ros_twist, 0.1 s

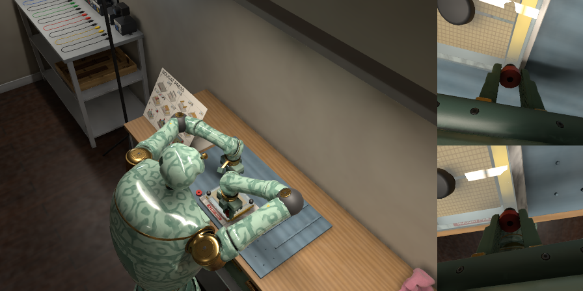R 321 -37 954, 0 0 -100, 6 -100 0, 27. L 448 109 953, 0 0 -100, -4 100 0, 27. Base. Camera -317 -775 2354, 43 55 -71, 80 -59 2

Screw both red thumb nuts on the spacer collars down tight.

right_twist: {linear: {x: -0.001, y: 0.004, z: -0.001}, angular: {x: 0.01, y: 0.01, z: -0.80}}
right_gripper: {position: 0.039}
left_twist: {linear: {x: -0.001, y: 0.001, z: 0.000}, angular: {x: -0.06, y: -0.06, z: -0.86}}
left_gripper: {position: 0.039}
cmd_vel: {linear: {x: 0.000, y: 0.000}, angular: {z: 0.00}}
